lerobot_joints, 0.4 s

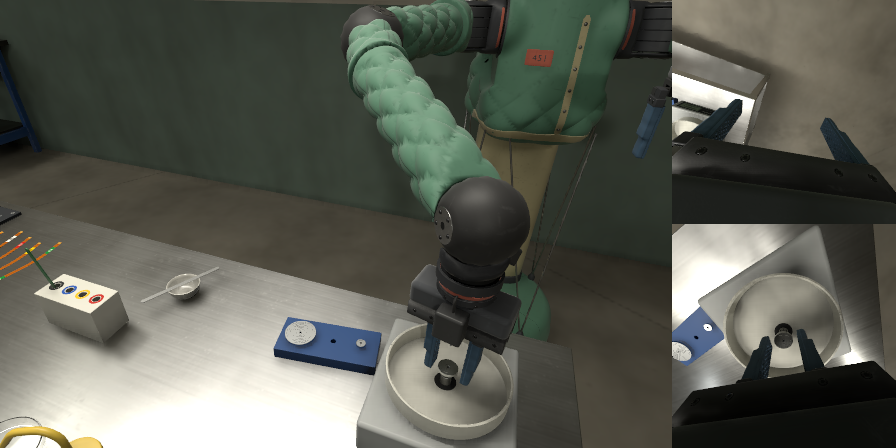R joints 96 23 -111 53 -76 77 -132, 1053 -227 100, 2 -1 -100, 35 94 0, 36. L joints 99 34 -87 101 99 -97 68, 772 67 298, 0 0 -100, 0 100 0, 110. Torso joints 673. Camera 1417 -276 524, -82 -21 -53, -25 97 -1
{"right_j1.pos": 95.6, "right_j2.pos": 22.7, "right_j3.pos": -110.7, "right_j4.pos": 52.6, "right_j5.pos": -75.9, "right_j6.pos": 77.1, "right_j7.pos": -131.6, "right_grip.pos": 33, "left_j1.pos": 99.4, "left_j2.pos": 33.6, "left_j3.pos": -86.9, "left_j4.pos": 100.6, "left_j5.pos": 98.7, "left_j6.pos": -96.5, "left_j7.pos": 67.6, "left_grip.pos": 100, "t1.pos": 673.3}

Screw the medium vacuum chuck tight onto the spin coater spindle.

{"right_j1.pos": 95.1, "right_j2.pos": 22.4, "right_j3.pos": -109.9, "right_j4.pos": 51.5, "right_j5.pos": -75.3, "right_j6.pos": 78.3, "right_j7.pos": -149.4, "right_grip.pos": 26, "left_j1.pos": 99.4, "left_j2.pos": 33.7, "left_j3.pos": -86.8, "left_j4.pos": 100.6, "left_j5.pos": 98.7, "left_j6.pos": -96.6, "left_j7.pos": 67.6, "left_grip.pos": 100, "t1.pos": 672.8}
